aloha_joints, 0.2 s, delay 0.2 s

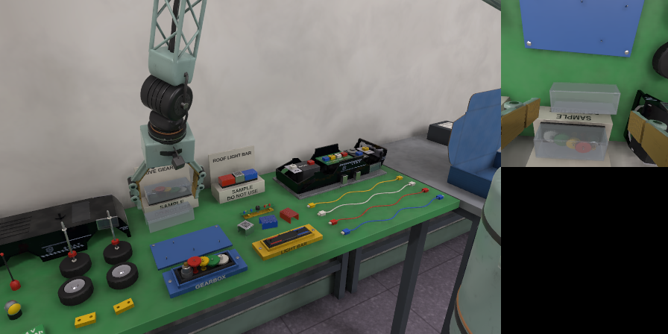R joints -39 54 107 94 -12 -54, 734 483 892, 37 3 -93, 5 100 5, 148. Torso joints 262. Camera -132 631 1362, 82 -40 -41, -45 -89 -4
[-0.682, 0.942, 1.867, 1.645, -0.206, -0.940, 0.84, 0.262]

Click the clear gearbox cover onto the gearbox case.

[-0.690, 0.989, 1.845, 1.425, -0.259, -0.810, 0.84, 0.262]
